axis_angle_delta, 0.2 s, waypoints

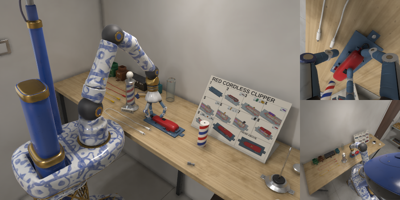R 424 -22 46, -10 -22 -97, 98 14 -13, 62, tips 0 -39 141, 34 19 140, -34 20 141. Base. Camera -370 -923 872, 55 65 -52, 77 -64 1

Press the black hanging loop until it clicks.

position: -0.1 -0.4 -0.5; rotation: -0.59 -0.04 -0.81 2.3; gripper: 6.2; thumb: 0.0 0.0 0.0; index: 0.0 0.0 0.0; middle: 0.0 0.0 0.0
base: 0.0 0.0 0.0
